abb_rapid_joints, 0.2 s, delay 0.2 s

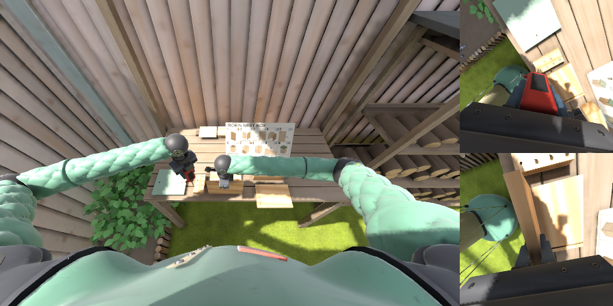R joints 49 28 -89 114 49 -88 -4, 516 28 862, 0 0 -100, 100 -1 0, 16. L joints 44 55 -70 132 58 -92 -63, 515 203 996, 0 0 -100, 71 -70 0, 42. Torso joints 892. Base. Head 0 52. Camera 139 3 1643, 61 0 -79, 0 -100 0
T_ROB_R: MoveAbsJ [49.0,28.4,-88.8,113.8,49.2,-87.9,-3.9], vmax, fine, tool0;
T_ROB_R: g_MoveTo 15.8;
T_ROB_L: MoveAbsJ [44.0,54.8,-69.6,131.7,58.4,-92.5,-63.4], vmax, fine, tool0;
T_ROB_L: g_MoveTo 41.9;
Set_torso [891.5];
Set_base [0.0,0.0,0.0];
Set_head [0.0,51.9];

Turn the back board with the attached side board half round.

T_ROB_R: MoveAbsJ [49.0,28.4,-88.8,113.9,49.2,-87.8,-3.9], vmax, fine, tool0;
T_ROB_R: g_MoveTo 0.0;
T_ROB_L: MoveAbsJ [43.2,54.6,-70.1,130.8,57.1,-91.6,-63.8], vmax, fine, tool0;
T_ROB_L: g_MoveTo 32.0;
